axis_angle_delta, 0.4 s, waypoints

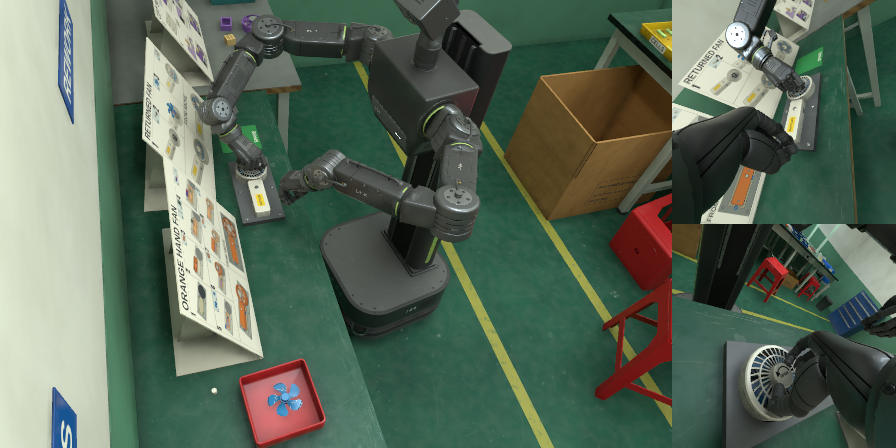R 502 -100 36, 0 0 -100, -64 77 0, 15, tips 13 20 91, 15 57 92, 5 38 53, -8 36 47, -18 35 42. L 463 120 124, 0 0 -100, -50 87 0, 0, tips 12 -40 100, 21 -39 103, 3 -42 105, -10 -42 102, -24 -44 92. Base. Camera 872 952 1169, -35 -53 -77, -89 44 9

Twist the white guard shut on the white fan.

right position: 0.0 0.0 -0.2; rotation: 0.00 0.00 -1.00 33.1; gripper: 0.0; thumb: 0.1 1.3 -0.5; index: 0.2 -1.5 -0.7; middle: 0.0 0.0 0.1; ring: 0.0 -0.1 0.1; little: 0.0 0.0 0.0
left position: 0.0 0.0 0.0; thumb: -0.4 0.6 0.2; index: 0.1 0.0 0.0; middle: 0.0 0.1 -0.1; ring: 0.0 -0.1 0.0; little: 0.0 0.0 0.0
base: 0.0 0.0 0.0
